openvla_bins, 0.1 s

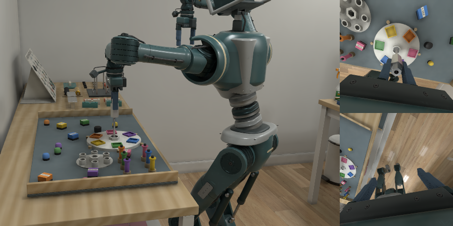R 76 -342 1858, -4 96 27, 58 -20 79, 110. L -220 -30 1525, -3 96 27, -28 -27 92, 27. Base. Camera 557, 4 -96 -27

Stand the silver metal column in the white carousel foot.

128 128 128 128 128 128 255 128 131 129 128 128 129 41 128 128 128
